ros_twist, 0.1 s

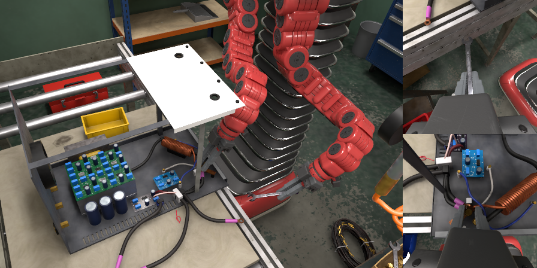R 475 288 63, 49 -5 -87, -10 -100 0, 21. L 290 481 23, 53 -26 -81, -43 -90 0, 9. Camera 856 864 916, -37 -59 -72, -87 48 6

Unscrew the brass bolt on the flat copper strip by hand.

right_twist: {linear: {x: 0.002, y: -0.003, z: 0.000}, angular: {x: -0.04, y: 0.06, z: -0.77}}
right_gripper: {position: 0.021}
left_twist: {linear: {x: 0.000, y: 0.000, z: 0.000}, angular: {x: 0.00, y: 0.00, z: 0.00}}
left_gripper: {position: 0.000}
